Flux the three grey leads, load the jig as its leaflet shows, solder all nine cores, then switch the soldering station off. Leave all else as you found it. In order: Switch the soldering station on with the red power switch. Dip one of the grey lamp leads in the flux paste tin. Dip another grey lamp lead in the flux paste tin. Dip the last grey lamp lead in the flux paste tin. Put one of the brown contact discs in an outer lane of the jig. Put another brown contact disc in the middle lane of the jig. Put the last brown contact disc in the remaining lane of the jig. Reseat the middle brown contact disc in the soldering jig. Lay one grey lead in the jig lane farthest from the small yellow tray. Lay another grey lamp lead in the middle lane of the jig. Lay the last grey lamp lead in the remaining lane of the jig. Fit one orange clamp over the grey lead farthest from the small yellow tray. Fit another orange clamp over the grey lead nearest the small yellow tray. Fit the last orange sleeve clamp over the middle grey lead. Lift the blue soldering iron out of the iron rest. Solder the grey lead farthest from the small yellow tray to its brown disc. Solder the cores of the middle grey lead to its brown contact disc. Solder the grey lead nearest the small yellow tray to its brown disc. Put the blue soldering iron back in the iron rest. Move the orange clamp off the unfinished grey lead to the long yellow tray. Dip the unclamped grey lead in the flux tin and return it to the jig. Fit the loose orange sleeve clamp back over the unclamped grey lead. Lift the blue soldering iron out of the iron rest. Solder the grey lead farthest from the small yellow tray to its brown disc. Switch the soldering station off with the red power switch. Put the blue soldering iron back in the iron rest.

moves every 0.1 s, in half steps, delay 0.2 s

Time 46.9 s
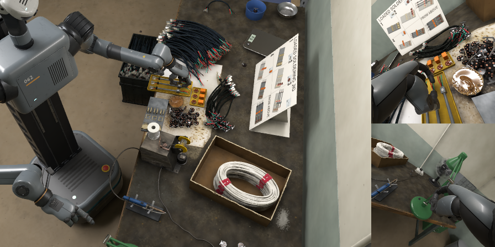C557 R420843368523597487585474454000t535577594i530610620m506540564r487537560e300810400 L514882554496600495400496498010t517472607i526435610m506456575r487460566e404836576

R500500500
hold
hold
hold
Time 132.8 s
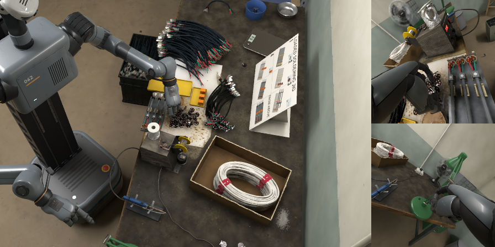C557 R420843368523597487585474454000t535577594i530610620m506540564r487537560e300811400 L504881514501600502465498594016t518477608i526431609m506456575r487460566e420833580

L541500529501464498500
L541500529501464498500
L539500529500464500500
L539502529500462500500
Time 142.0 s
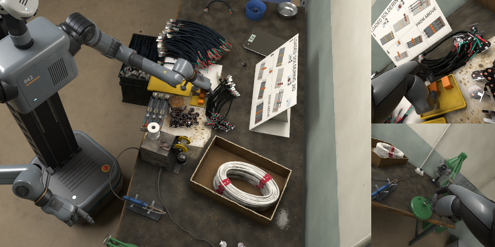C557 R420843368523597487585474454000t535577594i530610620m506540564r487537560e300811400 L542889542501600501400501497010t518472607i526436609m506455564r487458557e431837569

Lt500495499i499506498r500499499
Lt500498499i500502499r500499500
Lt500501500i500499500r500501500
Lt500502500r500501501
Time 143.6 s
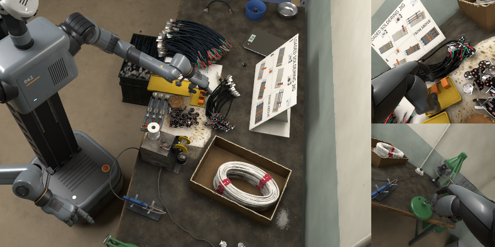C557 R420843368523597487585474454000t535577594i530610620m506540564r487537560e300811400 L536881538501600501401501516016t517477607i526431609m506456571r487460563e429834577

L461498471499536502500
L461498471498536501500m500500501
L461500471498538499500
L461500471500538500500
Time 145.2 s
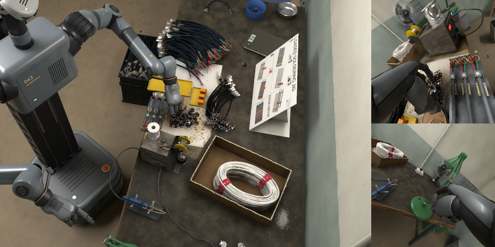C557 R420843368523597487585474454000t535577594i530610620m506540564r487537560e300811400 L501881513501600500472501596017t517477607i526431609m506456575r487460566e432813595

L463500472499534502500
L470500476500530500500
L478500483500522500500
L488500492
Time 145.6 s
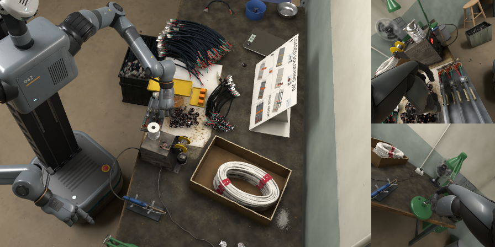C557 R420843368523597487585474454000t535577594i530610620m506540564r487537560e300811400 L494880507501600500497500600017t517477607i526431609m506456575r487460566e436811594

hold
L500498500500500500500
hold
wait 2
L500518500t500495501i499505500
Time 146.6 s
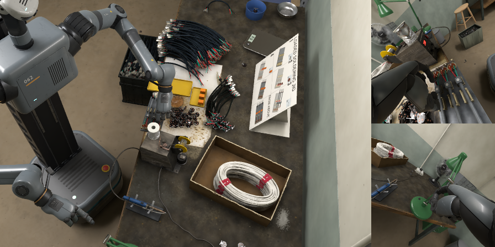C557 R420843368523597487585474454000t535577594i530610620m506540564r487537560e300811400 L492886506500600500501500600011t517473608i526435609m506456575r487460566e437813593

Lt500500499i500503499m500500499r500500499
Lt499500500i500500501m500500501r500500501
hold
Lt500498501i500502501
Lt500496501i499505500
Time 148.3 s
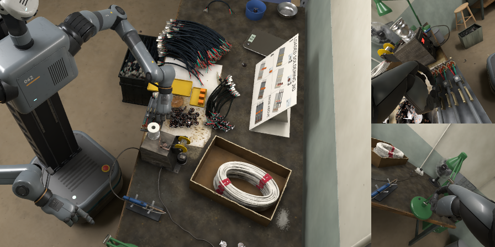C557 R420843368523597487585474454000t535577594i530610620m506540564r487537560e300811400 L492886506500600500501500600003t517470608i525443609m506456571r487460562e437813593

hold
Lm500500497r500499498
hold
hold
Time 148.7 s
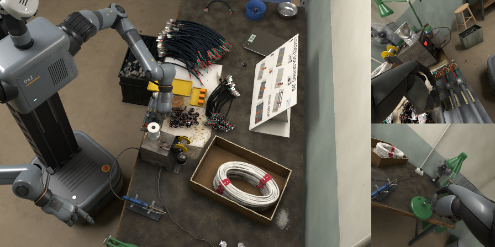C557 R420843368523597487585474454000t535577594i530610620m506540564r487537560e300811400 L492883506500600500501500600003t517470608i525444609m506456567r487460559e437812593

L498504499502500494500m500499498r500499498
L495508496503498490500
L495512496503498490500
L496514499
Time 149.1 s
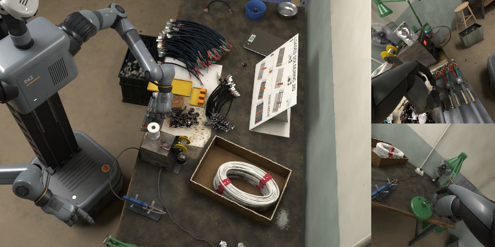C557 R420843368523597487585474454000t535577594i530610620m506540564r487537560e300811400 L492884506504600501501499600003t517470608i525444609m506455564r487458557e437812593

L500510500
hold
L500502500
hold
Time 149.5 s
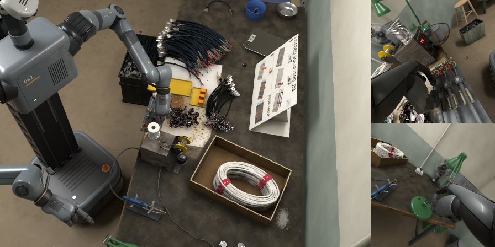C557 R420843368523597487585474454000t535577594i530610620m506540564r487537560e300811400 L492886506506600502500498600003t517469608i525443610m506455564r487458556e436813593

hold
hold
L498502499
hold
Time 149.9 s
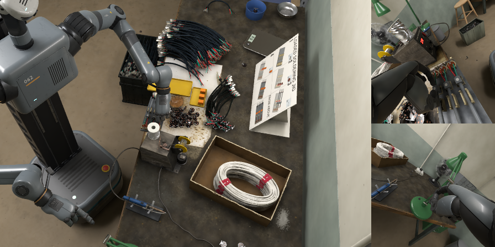C557 R420843368523597487585474454000t535577594i530610620m506540564r487537560e300811400 L492886506506600502500498600003t517469608i525443610m506455564r487458556e436813593

L499504502498500499500i499506496r500499500
hold
Li499507496
L500502500t500494498
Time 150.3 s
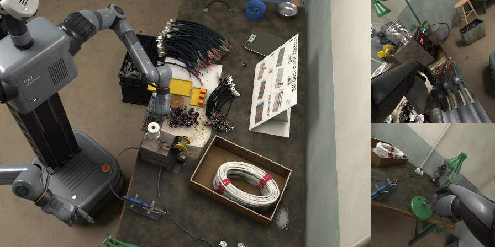C557 R420843368523597487585474454000t535577594i530610620m506540564r487537560e300811400 L492886506506600501500499600003t517469607i525443610m506455564r486457556e435813593

hold
hold
hold
hold
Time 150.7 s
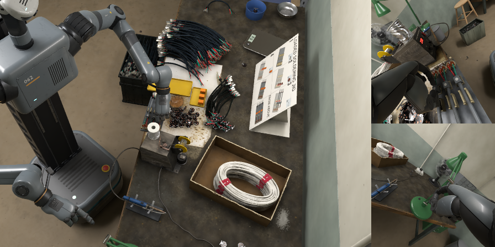C557 R420843368523597487585474454000t535577594i530610620m506540564r487537560e300811400 L492887506506600501500499600003t517469607i525443610m506455564r486457556e435813593

L502500499
hold
hold
hold
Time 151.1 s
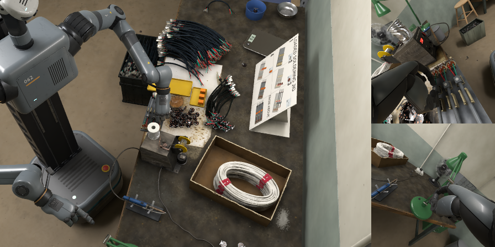C557 R420843368523597487585474454000t535577594i530610620m506540564r487537560e300811400 L492887506506600501500499600003t517469608i525443610m506455564r486457556e436814593

hold
hold
L500502500
hold
L498504499
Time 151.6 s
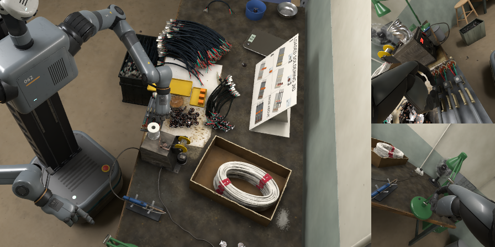C557 R420843368523597487585474454000t535577594i530610620m506540564r487537560e300811400 L492887505506600501500499600003t517469608i525443610m506455564r486457556e436814593

L498504499
hold
hold
hold
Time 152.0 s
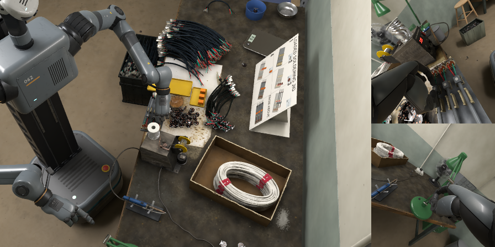C557 R420843368523597487585474454000t535577594i530610620m506540564r487537560e300811400 L492887505506600501500499600003t517469608i525443610m506455564r486457556e436814593

hold
hold
L500502500
hold
L500502500
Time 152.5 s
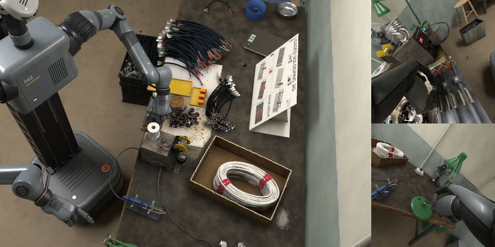C557 R420843368523597487585474454000t535577594i530610620m506540564r487537560e300811400 L492887505506600501500499600003t517469608i525443610m506455564r486457556e436814593

L500502500
hold
L500502500
hold
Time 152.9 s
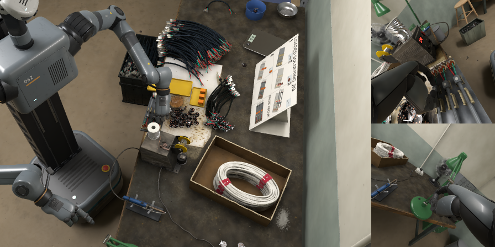C557 R420843368523597487585474454000t535577594i530610620m506540564r487537560e300811400 L492888505506600501500499600003t517469608i525443610m506455564r486457556e436814593

hold
hold
Lt501495498i500505496
Lt500498499i500502499
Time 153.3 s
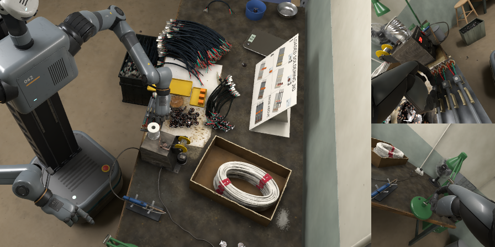C557 R420843368523597487585474454000t535577594i530610620m506540564r487537560e300811400 L492888505506600501500499600003t517469608i525443610m506455564r486457556e436814593

Lt500501500i500499500
Lt500502500i500498500
Lt500503500i500497500
Lt500506500i501492500m500501504r500501504
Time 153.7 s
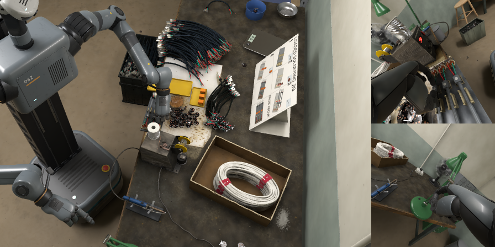C557 R420843368523597487585474454000t535577594i530610620m506540564r487537560e300811400 L492888505506600501500499600004t517470608i525443609m506455564r486457556e436814593

Lt501504500i501492500m500501507r500503506
Lt501501500m500501507r500503507
L500498500m500500506r500501505
L500488500m500500504r500500504
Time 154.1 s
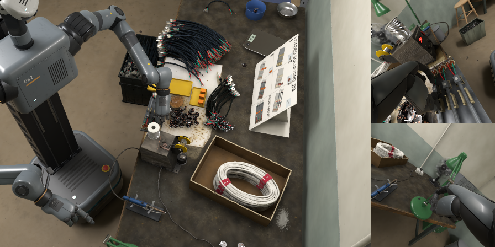C557 R420843368523597487585474454000t535577594i530610620m506540564r487537560e300811400 L492888505506600501500499600012t517475608i526434609m506457570r487460562e436814593

L499476502m500500503
L499470502r500500502
L500472500
L501482498
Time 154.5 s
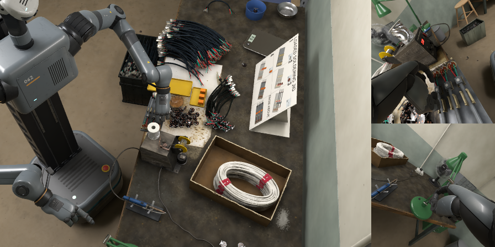C557 R420843368523597487585474454000t535577594i530610620m506540564r487537560e300811400 L492884506506600501500499600012t518474608i526434609m506457574r487460566e436812594

L500494500
hold
hold
hold
L510500507500492500500t500503500i500497500
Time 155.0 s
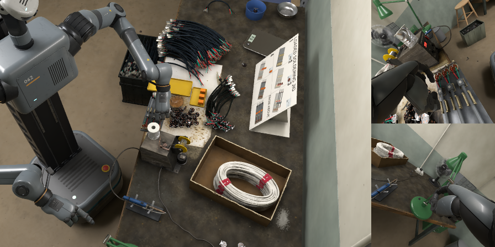C557 R420843368523597487585474454000t535577594i530610620m506540564r487537560e300811400 L492882505506600501500499600012t518474608i526434609m506457575r487460567e436811594

L521500515500482500500
L529500521500472500500
L534500527499468502500
L537500528498466501500
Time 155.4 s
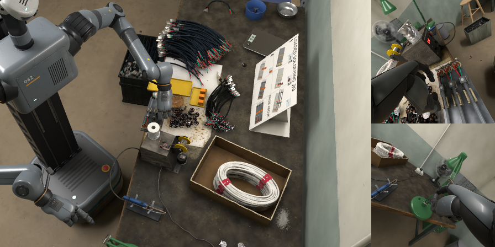C557 R420843368523597487585474454000t535577594i530610620m506540564r487537560e300811400 L496882508506600502488499599016t517476608i526431609m506457575r487460567e434812595

L539500529498464499500
L537500528500464500500
L537500528500464500500
L539500529500464500500
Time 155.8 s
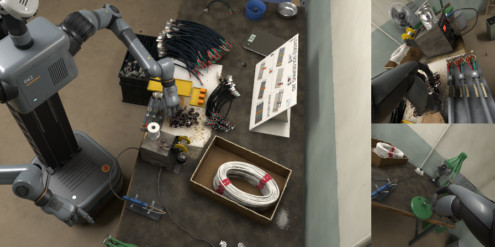C557 R420843368523597487585474454000t535577594i530610620m506540564r487537560e300811400 L504881514504600502463500593016t517477608i526431609m506457575r487460567e430815594

L539500529500464500500
L537500528498464499500
L537502528498464499500
L537500528500464500500
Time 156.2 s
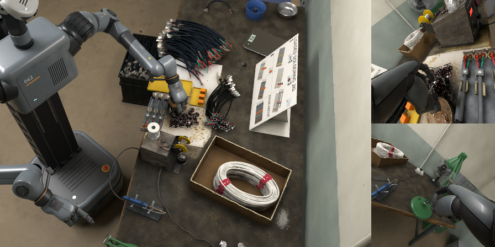C557 R420843368523597487585474454000t535577594i530610620m506540564r487537560e300811400 L512881520503600502440501580016t517477608i526431609m506457575r487460567e427820592

L539500529499464502500
L537500528499466502500
L537500528500466500500
L537500528500464500500
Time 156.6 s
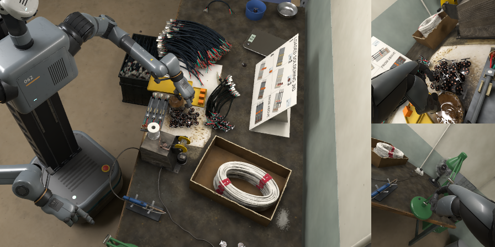C557 R420843368523597487585474454000t535577594i530610620m506540564r487537560e300811400 L520882526502600502423500563016t517477608i526431609m506457575r487460567e425824589

L537502528500464500500
L539500529500464500500
L539500529500464500500
L537500528500464500500
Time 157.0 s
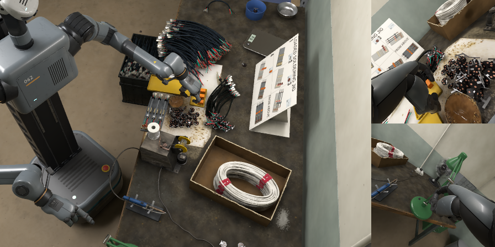C557 R420843368523597487585474454000t535577594i530610620m506540564r487537560e300811400 L529882532501600501407500538016t517477608i526431609m506457575r487460567e426830582

L537500528500464500500
L535500528498466499500
L536500526500468500500
L529502521500474500500
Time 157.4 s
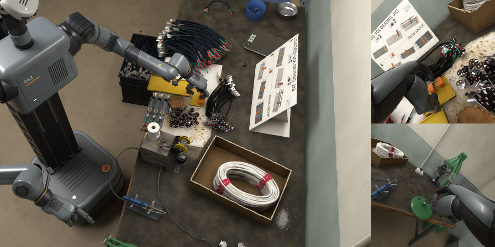C557 R420843368523597487585474454000t535577594i530610620m506540564r487537560e300811400 L537881538500600500401500512016t517477608i526431609m506457575r487460567e429834575

L521500515500480500500
L510500509
hold
hold
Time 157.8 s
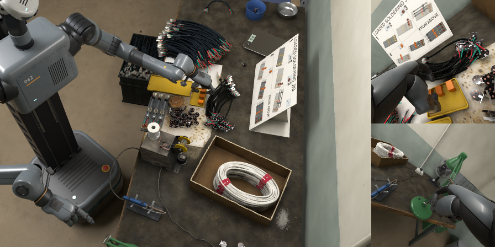C557 R420843368523597487585474454000t535577594i530610620m506540564r487537560e300811400 L542882542500600500400500497016t517477608i526431609m506457575r487460567e432836571

hold
hold
L501516498
L501532498500502500500
L500536500
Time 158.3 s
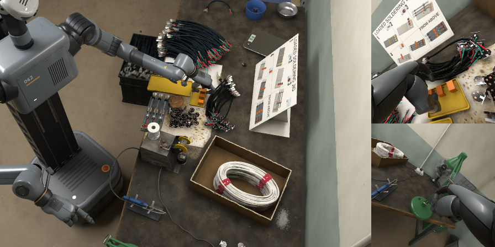C557 R420843368523597487585474454000t535577594i530610620m506540564r487537560e300811400 L542883542500600500400500498016t517477608i526431609m506457575r487460567e432836571

L500526500
L498514499
hold
hold
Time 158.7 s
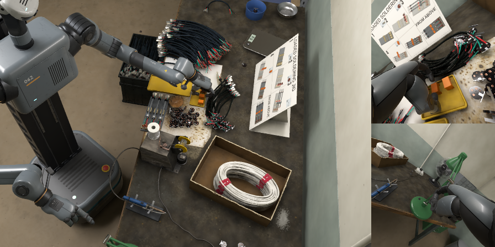C557 R420843368523597487585474454000t535577594i530610620m506540564r487537560e300811400 L542888542500600500400500498016t517477608i526431609m506457575r487460567e432837570

L500500500
Lt500497500i500503500
Lt500495500i500506500
hold
Li500506500
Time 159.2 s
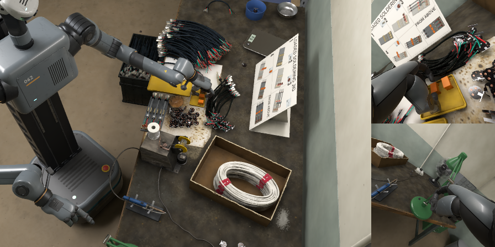C557 R420843368523597487585474454000t535577594i530610620m506540564r487537560e300811400 L542889542500600500400500498012t518474608i526434609m506457575r487460567e432837570

Lt500501499i500502499
Lt501498498i500504497m500500498r500500498
Lt501494497i500506496m500500497r500500497
Lm500500497
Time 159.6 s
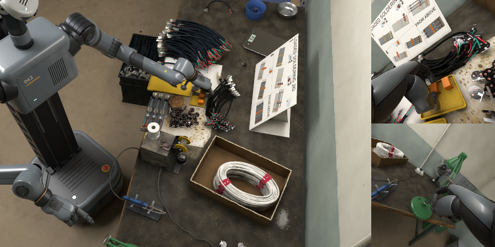C557 R420843368523597487585474454000t535577594i530610620m506540564r487537560e300811400 L542889542500600500400500498011t517474608i525437609m506457574r487460566e432837570

L500496500t500492498i499508497m500500497r500500497
L500478500m500500497r500500497
L496456499t501493498m500500497r500500497
L473442492m500500497r500500497
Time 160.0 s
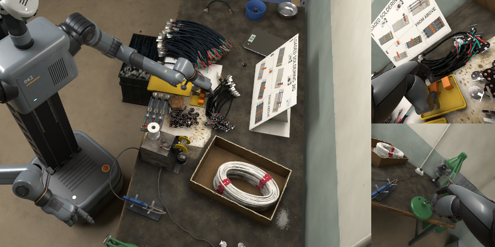C557 R420843368523597487585474454000t535577594i530610620m506540564r487537560e300811400 L542887542500600500400500498009t517473607i525437609m506456570r487460562e432837570

L445440481
L421460472m500500497r500499497
L406482465500502500500
L398498463
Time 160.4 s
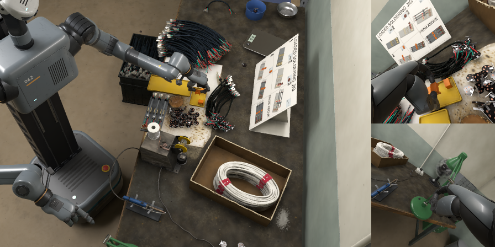C557 R420843368523597487585474454000t535577594i530610620m506540564r487537560e300811400 L534876539500600500400500498009t517473608i525437609m506456567r487460559e428836573

L398500463m500499498r500499499
L400500463
L400500463
L398500463500502500500e422486503
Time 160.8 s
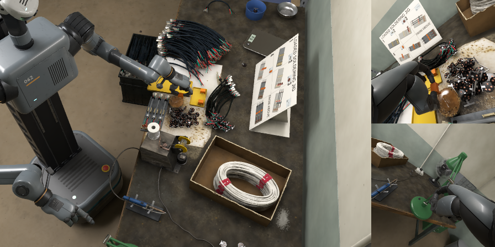C557 R420843368523597487585474454000t535577594i530610620m506540564r487537560e300811400 L510876530501600500400501499009t517473608i525437609m506456564r487458557e407838574

L398502463e422480503
L400506463
L408510466
L432522475
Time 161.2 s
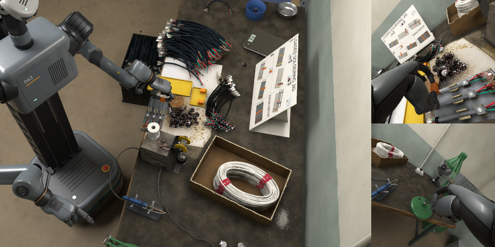C557 R420843368523597487585474454000t535577594i530610620m506540564r487537560e300811400 L488876523501600500400501500010t517473608i525437609m506455564r487458557e390834574

L461530484499502502500
L483524493
hold
hold
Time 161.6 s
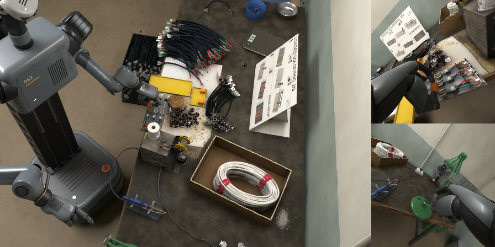C557 R420843368523597487585474454000t535577594i530610620m506540564r487537560e300811400 L478881519500600500400500501010t517473608i525437609m506455564r487458557e381831573

L500500500
hold
hold
L498510499500496500500t502491496i499510495r500499500e503500503
L499520498500494500500t503484493i499516491m500500501e506500502
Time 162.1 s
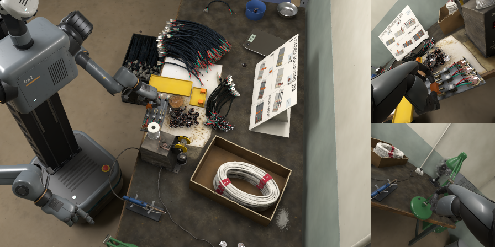C557 R420843368523597487585474454000t535577594i530610620m506540564r487537560e300811400 L478881519500600500400500501010t517473608i525437609m506455564r487458557e381831573

L499520498500494500500t504480491i499520488e504502499
L498518499m500499500e502502501
L500514500t503478490i498521487m500500499e506500508
L500512500m500500499e511496512
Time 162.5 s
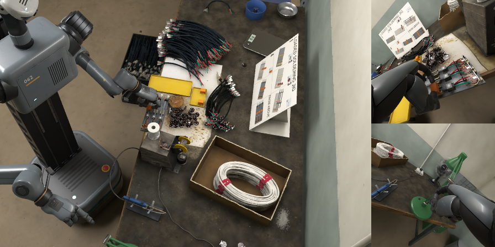C557 R420843368523597487585474454000t535577594i530610620m506540564r487537560e300810400 L478884519500600500400500498009t517472608i525437609m506455564r486457557e382831573

L500512500
L500516500
L500522500
L498524499
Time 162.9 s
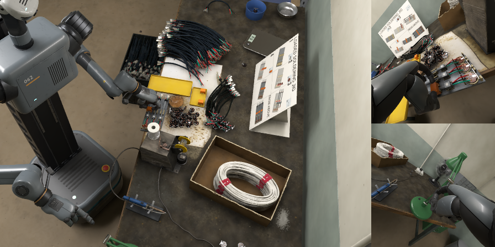C557 R420843368523597487585474454000t535577594i530610620m506540564r487537560e300810400 L478887519500600500400500497009t516472607i525437610m506455564r486457557e384831575

hold
L498514501
L498512501
Lt507479491r500500499
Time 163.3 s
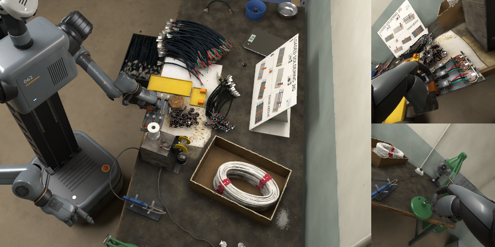C557 R420843368523597487585474454000t535577594i530610620m506540564r487537560e300811400 L478889519501600500400501497009t514472607i525437609m506455564r486457557e383831574

L498510501
L498498501
L498486501
L499484502
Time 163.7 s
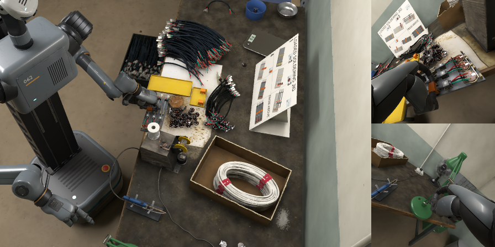C557 R420843368523597487585474454000t535577594i530610620m506540564r487537560e300811400 L478889519501600500400501497009t515471607i525437609m506455564r486457556e383831574

hold
hold
Lt507480490i499522485
L500500500
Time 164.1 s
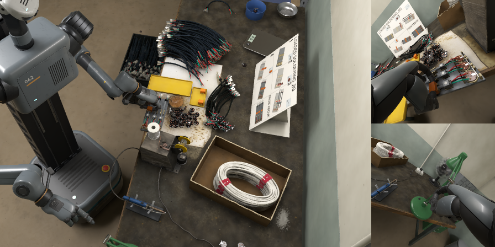C557 R420843368523597487585474454000t535577594i530610620m506540564r487537560e300811400 L478888519500600500400500498008t515471608i525436610m506455564r486457556e383831574

hold
hold
hold
hold
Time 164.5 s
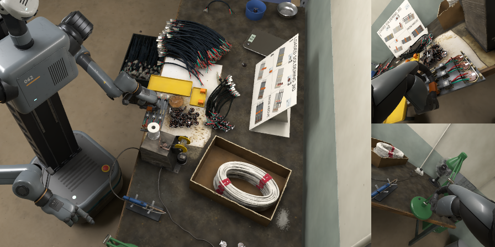C557 R420843368523597487585474454000t535577594i530610620m506540564r487537560e300810400 L478888519500600500400500498008t516471608i525437610m506455564r486457556e383831574

Lt505486494i499515491
Lt501497499i500504498
Lt500501500i500499500
Lt500501500i500498500
Lt500501500i500498500
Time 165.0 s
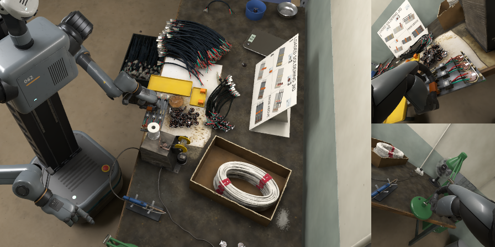C557 R420843368523597487585474454000t535577594i530610620m506540564r487537560e300811400 L478888519500600500400500498010t515473609i525436611m506455564r486457556e383831574

Lt500501499i500498500
hold
hold
L500494500
L502474501500502500500
